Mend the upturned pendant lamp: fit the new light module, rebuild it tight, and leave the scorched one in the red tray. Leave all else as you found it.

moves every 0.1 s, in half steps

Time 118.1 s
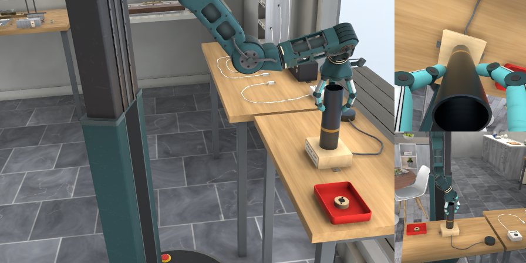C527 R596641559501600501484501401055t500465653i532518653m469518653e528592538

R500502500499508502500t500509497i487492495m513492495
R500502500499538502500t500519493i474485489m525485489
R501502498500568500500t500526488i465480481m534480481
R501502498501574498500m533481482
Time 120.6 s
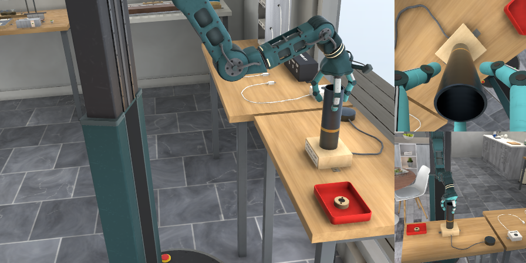C527 R596636559500600500407501463070t500456652i538522652m463522652e517598541

R500420500
R495404497500500496500t500498500i502501500m498501500
R468410493503500484500t500496500i504502500m496502500
R435428486507500472500t500491500i508505500m492505500
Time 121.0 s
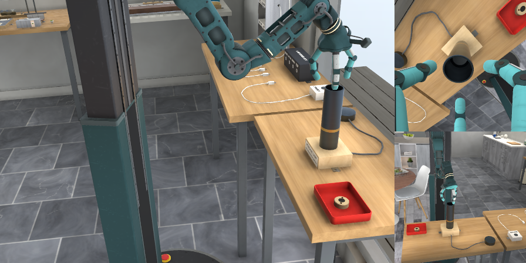C527 R593618558509600502407509463083t500450652i543525652m457525652e518598542

R410454480507500468500t500488500i511506500m489506500
R401472478507500468500
R418486482506500474500
R442494487504500482500
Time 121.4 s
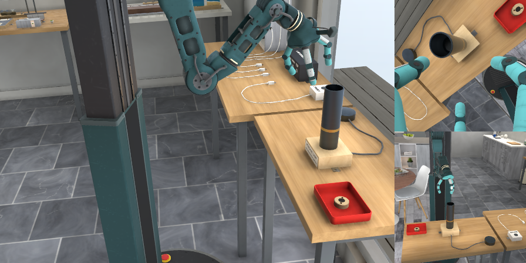C527 R575611554530595506412531464105t500439652i553530653m448530652e495606538

R472500493
hold
R502504501
hold
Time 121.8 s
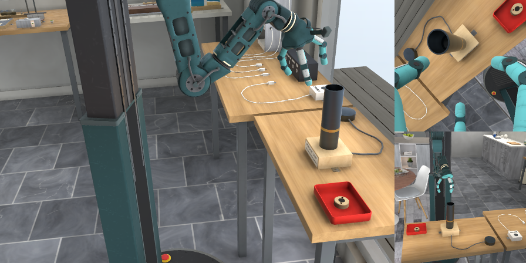C527 R573611554532595507412532464105t500439652i553530652m447530652e490607537

hold
hold
R500504500
hold
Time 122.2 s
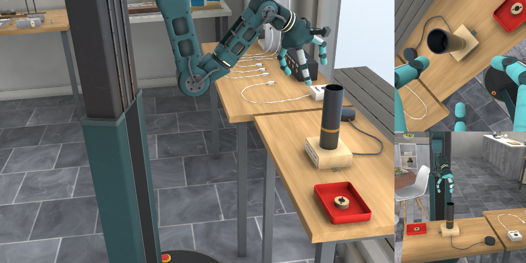C527 R573611554532595507412532464105t500439652i553530652m447530652e490607537

hold
R500504500
hold
hold
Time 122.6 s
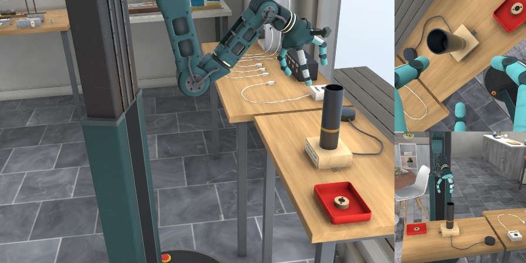C527 R573611554532595507412532464105t500439652i553530652m447530652e490607537

hold
hold
hold
hold
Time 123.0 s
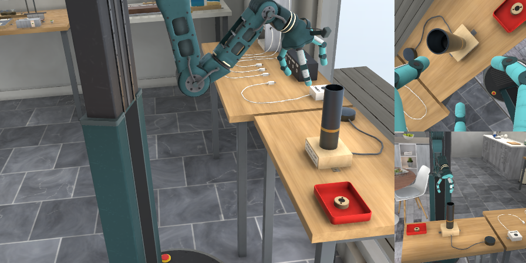C527 R573611554532595507412532464105t500439652i553530652m447530652e490607537

hold
hold
hold
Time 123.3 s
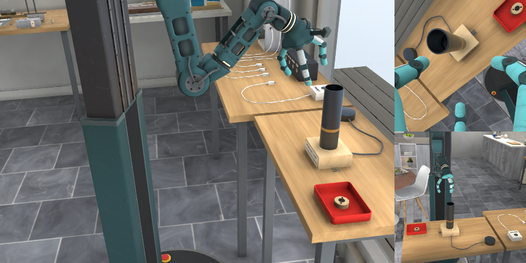C527 R573611554532595507412532464105t500439652i553530652m447530652e490607537

hold
R500502500
done
